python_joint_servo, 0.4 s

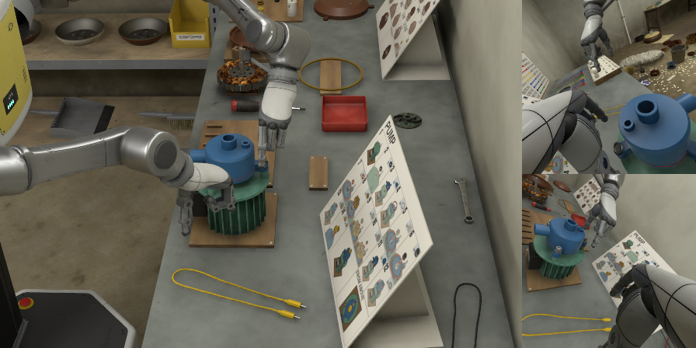R joints 77 91 -85 126 81 -37 19, 580 -318 227, 0 0 -100, 77 64 0, 62, tips 10 -3 133, 16 102 135, 6 47 81, -11 43 71. L joints 88 32 -80 73 127 -58 -41, 668 -49 193, -17 -3 -98, 2 100 -4, 63, tips 10 4 134, 16 -103 135, 7 -47 80, -11 -44 71. Torso joints 724. Base. Camera 798 -1569 1246, -7 80 -59, 100 6 -4
right.servo_j([1.342, 1.584, -1.486, 2.208, 1.417, -0.638, 0.326])
right.gripper.move(0.062)
right.move_thumb(0.010, -0.003, 0.133)
right.move_index(0.016, 0.102, 0.135)
right.move_middle(0.006, 0.047, 0.081)
right.move_ring(-0.011, 0.043, 0.071)
left.servo_j([1.537, 0.551, -1.391, 1.268, 2.217, -1.014, -0.724])
left.gripper.move(0.063)
left.move_thumb(0.010, 0.004, 0.134)
left.move_index(0.016, -0.103, 0.135)
left.move_middle(0.007, -0.047, 0.080)
left.move_ring(-0.011, -0.044, 0.071)
torso.move(0.724)
base.move(0.000, 0.000, 0.000)

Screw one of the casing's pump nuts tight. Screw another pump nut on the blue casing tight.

right.servo_j([1.241, 1.471, -1.429, 2.390, 0.826, -0.962, 1.304])
right.gripper.move(0.039)
right.move_thumb(0.013, 0.014, 0.133)
right.move_index(0.016, 0.087, 0.135)
right.move_middle(0.007, 0.047, 0.081)
left.servo_j([1.546, 0.540, -1.400, 1.279, 2.184, -1.027, -0.758])
left.gripper.move(0.039)
left.move_thumb(0.013, -0.013, 0.134)
left.move_index(0.016, -0.086, 0.135)
